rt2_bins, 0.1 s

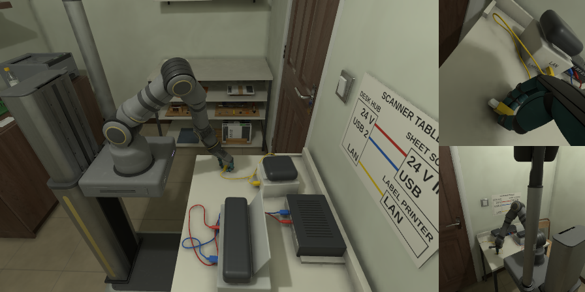R 396 143 794, -6 12 -99, 91 -41 -10, 15, tips 13 26 104, 20 53 105, 5 53 105. Base. Camera 409 -645 1494, -4 81 -59, 100 3 -2

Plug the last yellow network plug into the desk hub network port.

0 128 128 128 128 128 128 209 128 129 128 128 128 128 128 127 128 128 128 128
